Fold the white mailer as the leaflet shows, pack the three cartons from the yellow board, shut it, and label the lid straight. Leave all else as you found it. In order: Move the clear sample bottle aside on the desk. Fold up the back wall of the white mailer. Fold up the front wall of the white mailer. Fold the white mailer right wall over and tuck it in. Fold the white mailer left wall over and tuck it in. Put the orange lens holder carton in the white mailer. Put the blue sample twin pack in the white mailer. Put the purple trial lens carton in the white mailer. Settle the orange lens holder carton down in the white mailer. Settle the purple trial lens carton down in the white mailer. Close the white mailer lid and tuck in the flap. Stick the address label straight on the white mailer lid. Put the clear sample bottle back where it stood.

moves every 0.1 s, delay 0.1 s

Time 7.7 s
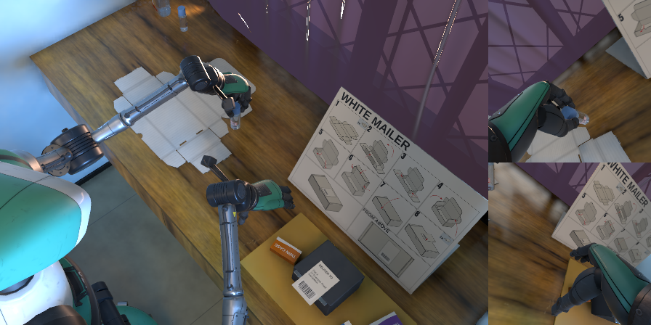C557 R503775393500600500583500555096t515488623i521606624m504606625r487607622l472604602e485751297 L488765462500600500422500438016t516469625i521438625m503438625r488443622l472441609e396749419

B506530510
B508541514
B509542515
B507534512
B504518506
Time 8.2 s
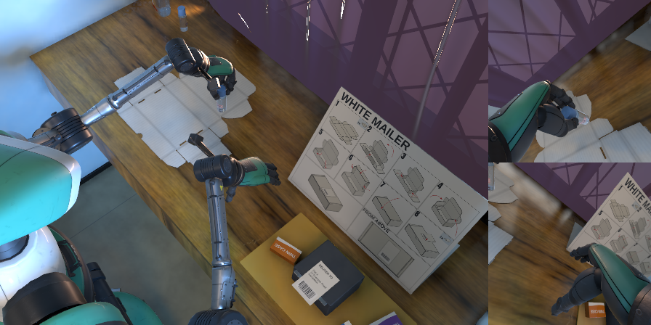C557 R494775412500600500581500558096t515488623i521606624m504606625r487607622l472604602e480752315 L477766480500600500424500435016t515469625i521438625m503438625r488443622l472441609e387749433

hold
hold
B500501500
B501503501
B501504501
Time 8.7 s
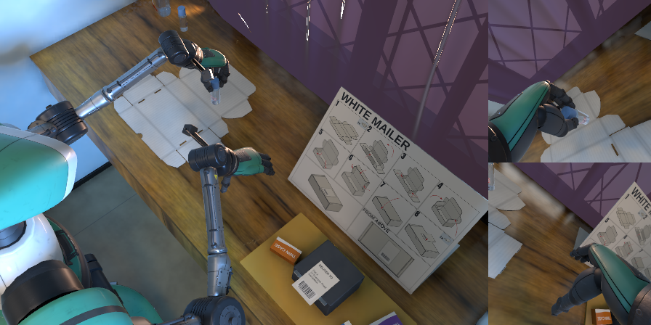C557 R492775416500600500581500559096t515488623i521606624m504606625r487607622l472604602e478751320 L474765483500600500424500434016t515469625i521438625m503438625r488443622l472441609e384749437

B501503501
B500503501
B501504502
B501505502
B501506502
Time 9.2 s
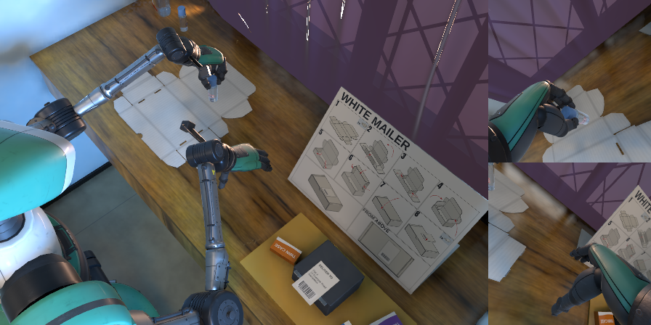C557 R491775419500600500580500560096t515488623i521606624m504606625r487607622l472604602e477751322 L472765486500600500425500434016t515469625i521438625m503438625r488443622l472441609e382749439

B501506502
B502507502
R500499499 B502507503
B502508503
B502508503
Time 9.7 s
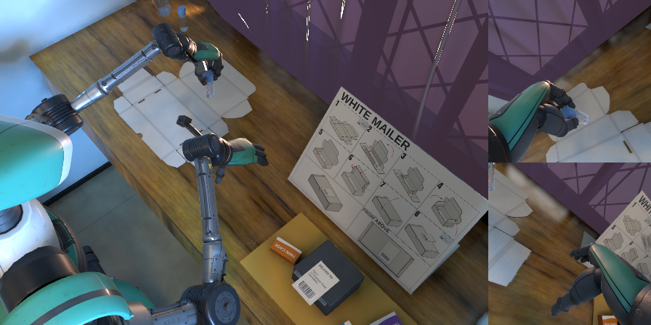C557 R489775423500600500580500560096t515488623i521606624m504606625r487607622l472604602e476751326 L470765490500600500425500433016t515469625i521438625m503438625r488443622l472441609e380749442

B502509503
B502509503
B502510503
B502510503
B502510503
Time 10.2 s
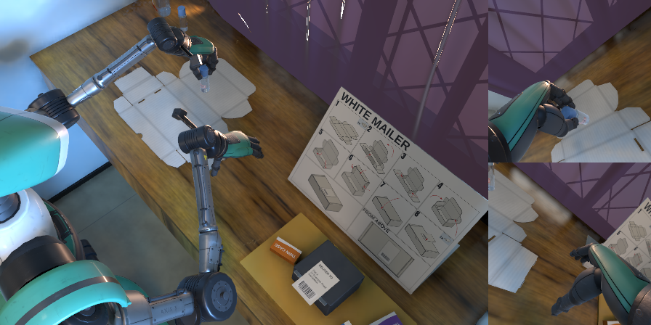C557 R486775428500600500579500561096t515488623i521606624m504606625r487607622l472604602e474751332 L466765496500600500426500433016t515469625i521438625m503438625r488443622l472441609e377749446

B502510504
B502511504
B502511504
B502511504
Lt501490497m501505498 B503511504
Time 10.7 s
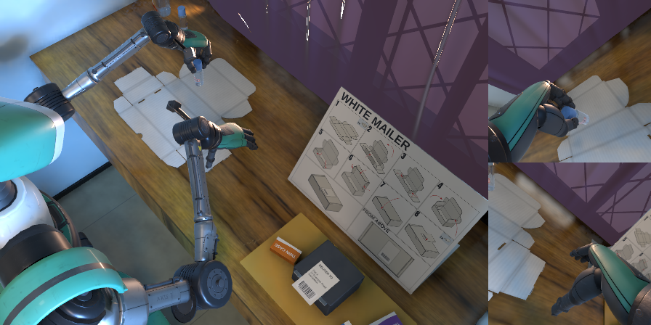C557 R482775435500600500578500562096t515488623i521606624m504606625r487607622l472604602e472751338 L461765502500600500427500432016t515469625i521438625m503438625r488443622l472441609e373749451

B503511503
B502511504
B502512504
B503512504
B503511504
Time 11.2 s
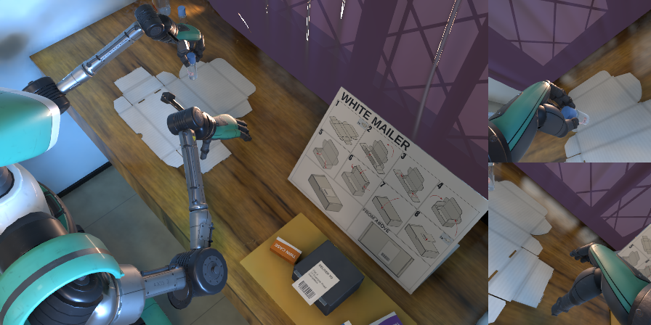C557 R478775442500600500577500563096t515488623i521606624m504606625r487607622l472604602e469751344 L456765508500600500428500431016t515469625i521438625m504438625r488443622l472441609e369749456

B502511504
B502511503
B502511503
B502510504
B502510504
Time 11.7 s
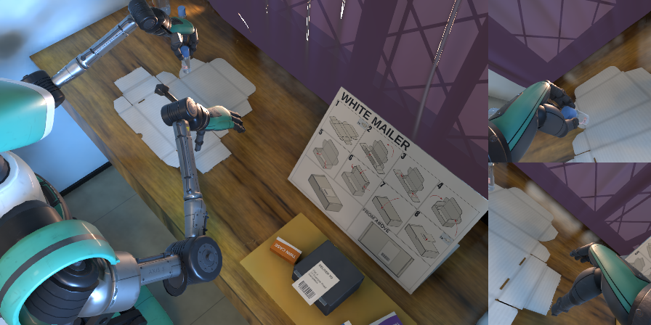C557 R474775448500600500577500564096t515488623i521606624m504606625r487607622l472604602e466751351 L452765515500600500429500430016t515469625i521438625m504438625r488443622l472441609e365749462

B502510504
B502510503
B502509503
B502509503
B502509503
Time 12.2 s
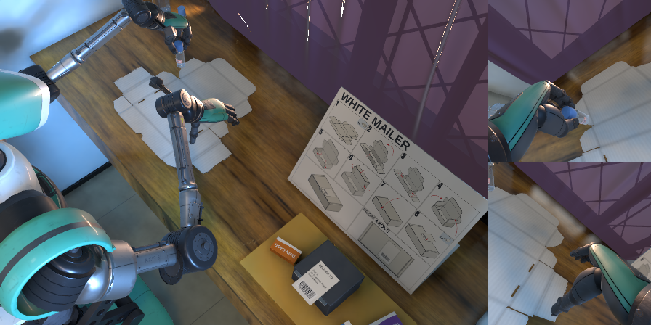C557 R470775454500600500576500565096t515488623i521606624m504606625r487607622l472604602e464751357 L447765520500600500430500429016t515469625i521438625m504438625r488443622l472441609e361749466

B502508503
B502507503
B502507502
B501507502
B501506502
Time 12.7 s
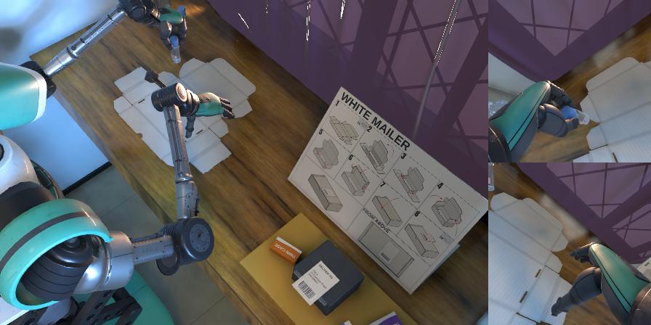C557 R467775459500600500575500566096t515488623i521606624m504606625r487607622l472604602e462751361 L443765525500600500430500428016t515469625i521438625m504438625r488443622l472441609e358749470

B501506502
B501505502
B501504501
B501503501
B501503501
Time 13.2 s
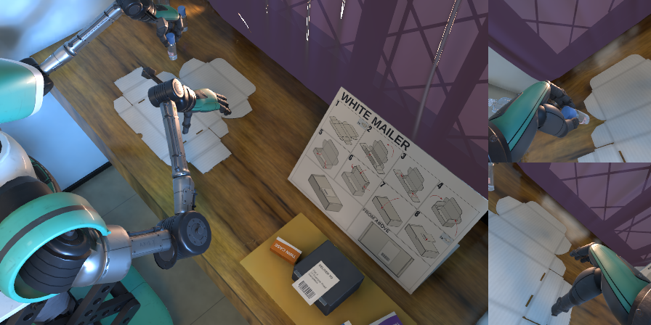C557 R465775462500600500575500566096t515488623i521606624m504606625r487607622l472604602e461751364 L441765528500600500431500428016t515469625i521438625m504438625r488443622l472441609e356749472

B501503501
hold
hold
hold
B500501501
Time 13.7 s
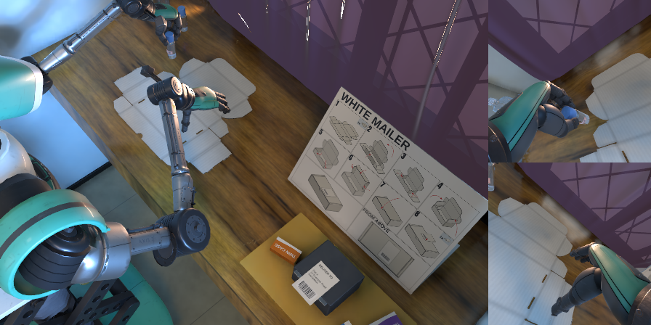C557 R465775463500600500575500567096t515488623i521606624m504606625r487607622l472604602e460751366 L440765529500600500431500428016t515469625i521438625m504438625r488443622l472441609e355749473

B500502501
B500503501
B501503501
B501504502
B501506502
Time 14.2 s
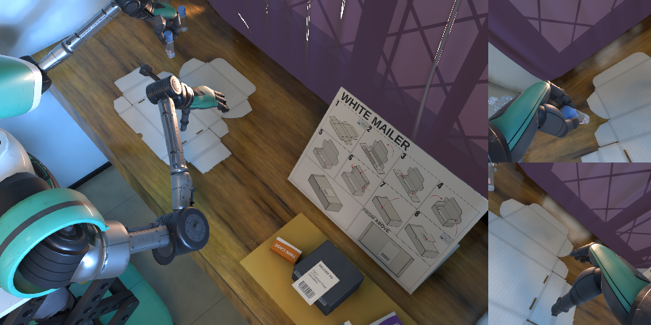C557 R464775464500600500574500567096t515488623i521606624m504606625r487607622l472604602e460751367 L439765530500600500431500427016t515469625i521438625m504438625r488443622l472441609e354749474

B501507502
B502507502
B502508503
B502509503
B502509503
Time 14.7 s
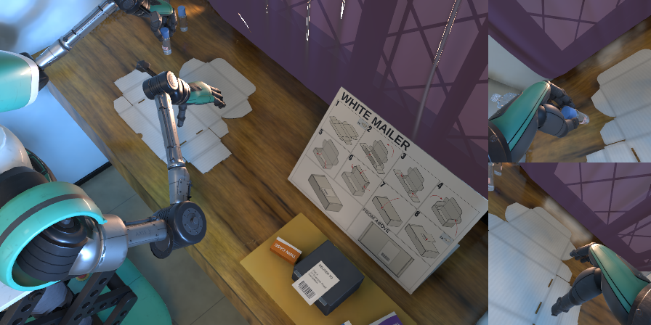C557 R461775468500600500574500567096t515488623i521606624m504606625r487607622l472604602e458751371 L436765534500600500432500427016t515469625i521438625m504438625r488443622l472441609e351749477

L499499500 B502510503
B502511504
B502511504
B503510504
B503511503
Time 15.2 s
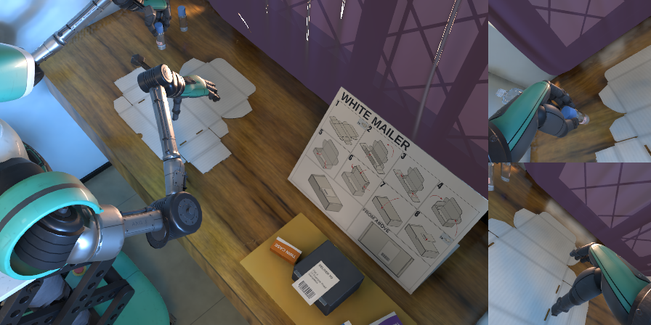C557 R457775474500600500573500568096t515488623i521606624m504606625r487607622l472604602e455751376 L431765539500600500433500426016t515469625i521438625m504438625r488443622l472441609e347749481

B502511504
B502511504
B502510504
B502511503
B502510503
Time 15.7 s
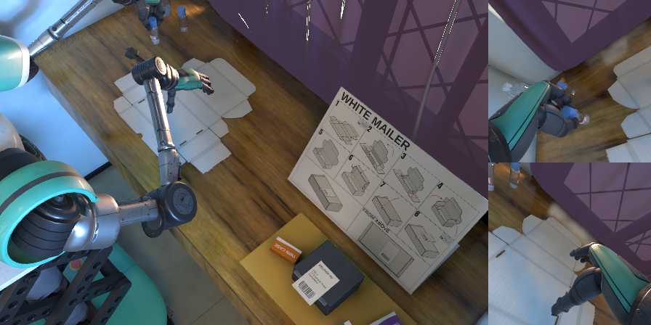C557 R453775480500600500572500569096t515488623i521606624m504606625r487607622l472604602e452751383 L426765545500600500434500425016t515469625i521438625m504438625r488443622l472441609e343749486

B502509503
B502508503
B502508503
B502508503
B501507502
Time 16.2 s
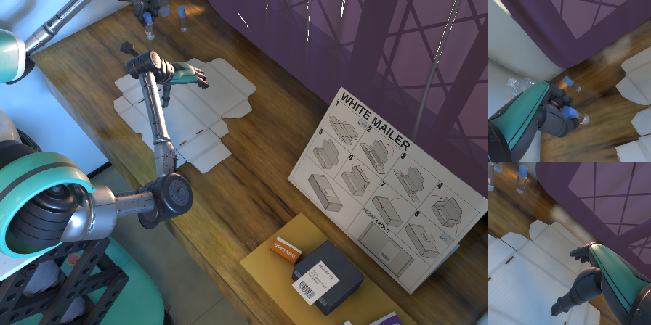C557 R449775485500600500571500570096t515488623i521606624m504606625r487607622l472604602e449751388 L422765550500600500435500424016t515469625i521438625m504438625r488443622l472441609e339749490

B501506502
B501504502
B501503501
B501502500
hold
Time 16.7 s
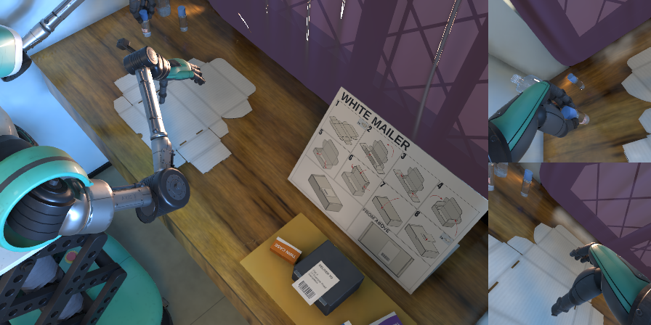C557 R447775488500600500571500571096t515488623i521606624m504606625r487607622l472604602e448751391 L419765553500600500435500424016t515469625i521438625m504438625r488443622l472441609e337749492

hold
hold
hold
hold
hold
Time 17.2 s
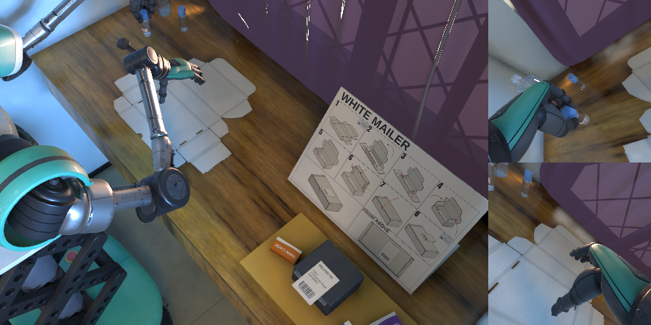C557 R447775489500600500571500571096t515488623i521606624m504606625r487607622l472604602e448751391 L419765553500600500435500424016t515469625i521438625m504438625r488443622l472441609e337749493

hold
hold
hold
hold
hold
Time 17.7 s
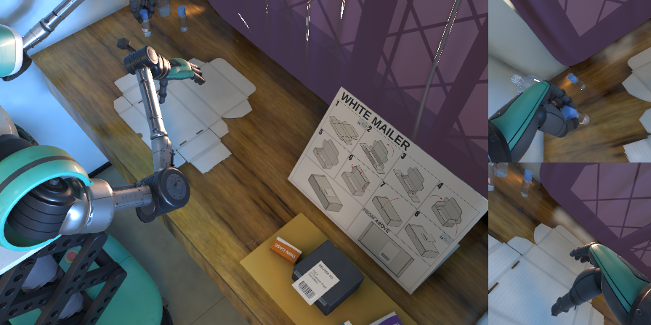C557 R447775489500600500571500571096t515488623i521606624m504606625r487607622l472604602e448751391 L419765553500600500435500424016t515469625i521438625m504438625r488443622l472441609e337749493

hold
hold
hold
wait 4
Lt502490497i499507497
L494501505
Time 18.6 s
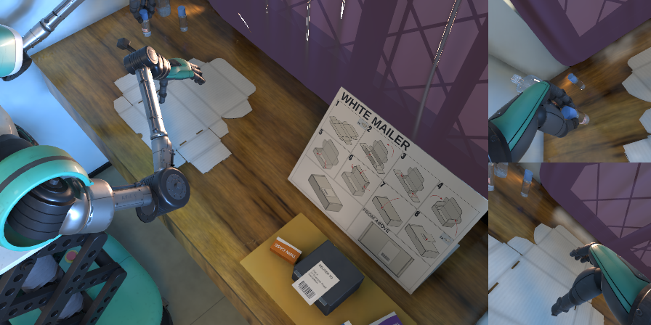C557 R447775489500600500571500571096t515488623i521606624m504606625r487607622l472604602e448751391 L419765553500600500435500424016t515469625i521438625m504438625r488443622l472441609e337749493

L481503517500499500500
L472506526500497500500
L472509527
L478512520500498500500
L487516511t499489498i500507499
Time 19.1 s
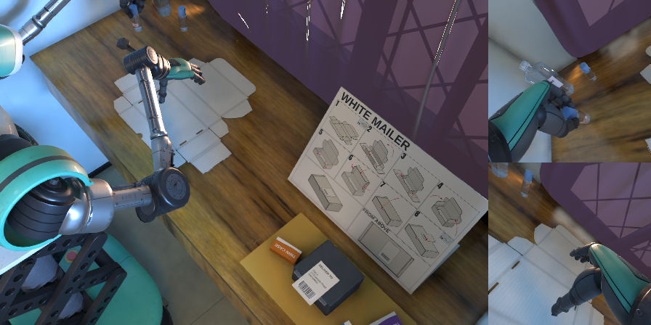C557 R447775489500600500571500571096t515488623i521606624m504606625r487607622l472604602e448751391 L409768563500600500437500422016t517470624i520438625m504439625r488443622l472441609e332748494

L494520505
L499522501
L500518500
L500510500
hold
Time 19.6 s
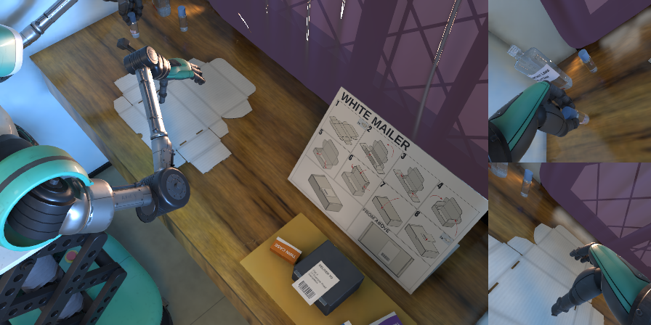C557 R447775489500600500571500571096t515488623i521606624m504606625r487607622l472604602e448752391 L406778565500600500438499422016t516470625i520438625m504439625r488443622l472441609e330750492

hold
hold
hold
hold
L500500499
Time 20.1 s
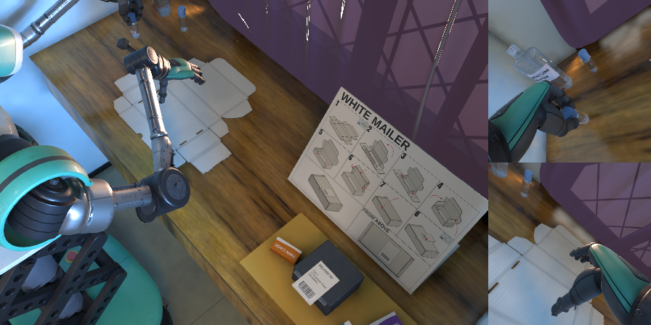C557 R447775489500600500571500571096t515488623i521606624m504606625r487607622l472604602e448751391 L406778565500600500438500422016t516470625i520438625m504439625r488443622l472441609e330750492

L500502499
L500503500
L500503500
L500503500
L500504499
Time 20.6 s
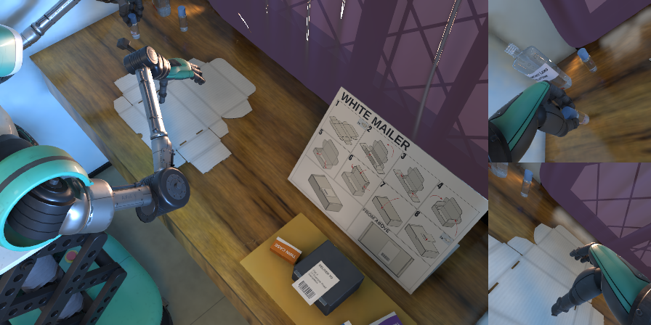C557 R447775489500600500571500571096t515488623i521606624m504606625r487607622l472604602e448751391 L407779565500600500438500422016t516470625i520438625m504439625r488443622l472441609e330751492

L500499500
L500499500
hold
hold
hold
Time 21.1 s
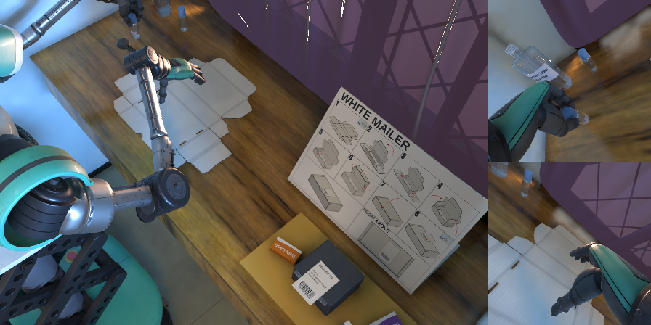C557 R447775489500600500571500571096t515488623i521606624m504606625r487607622l472604602e448752391 L407779565500600500438500422016t516470625i520438625m504439625r488443622l472441609e330751492

Lt499489497m500503499
hold
Ri498500500m500487500r500495501
Ri496500500m500461491r500472499l501485506
Ri495500500m501443468r501440477l505454502
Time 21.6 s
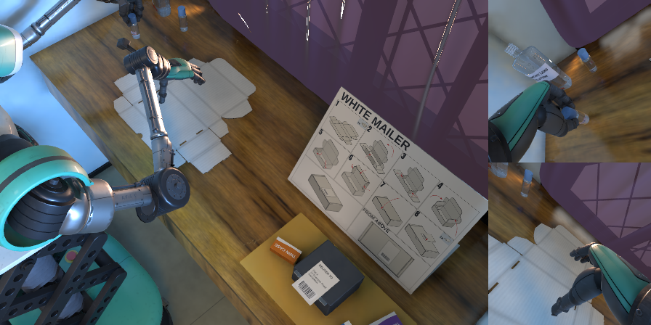C557 R447775489500600500571500571096t515488623i520606624m504599625r488604622l472604602e448751391 L407779565500600500438500422016t515470625i520438625m504438625r488443622l472441609e330751492

Rm502453453r502441452l507437478
Ri498500500m502476459r504465447l506452454
Rr503492467l504480457
Rr500500488
Rl501500496
